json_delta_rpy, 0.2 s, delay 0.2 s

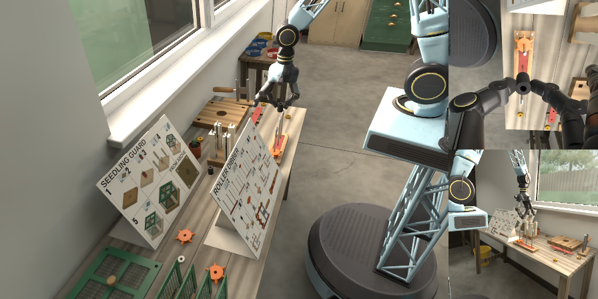R 522 115 274, 0 -1 -100, 98 22 0, 17, tips 0 -22 176, 30 99 175, 0 19 178, -30 106 172. Camera 125 1133 877, 44 -66 -61, -84 -54 -3

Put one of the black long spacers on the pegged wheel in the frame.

{"arm": {"position": {"x": -0.7, "y": 2.5, "z": -18.6}, "grip": 0.02}}
